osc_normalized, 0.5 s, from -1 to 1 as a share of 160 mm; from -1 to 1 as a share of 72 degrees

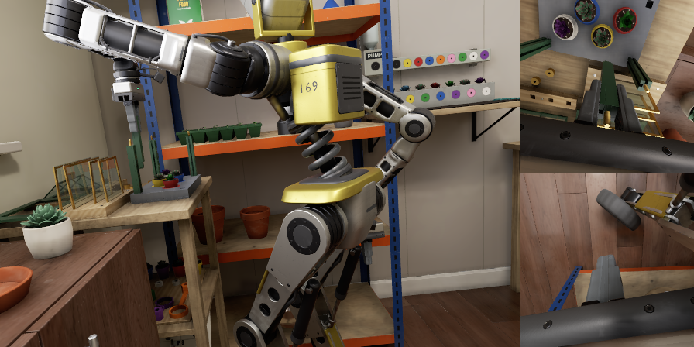R -24 -270 528, -9 11 -99, 64 77 3, 0. L 428 212 1032, 1 0 -100, -64 77 0, 18. Base. Camera -469 763 1033, 63 -76 -17, -77 -62 -10

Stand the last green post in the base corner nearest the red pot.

[0.000, 0.000, 0.000, 0.000, 0.000, 0.000, 1.00, -0.648, -0.163, -0.079, 0.000, 0.000, 0.000, 0.86, 0.000, 0.000, 0.000]
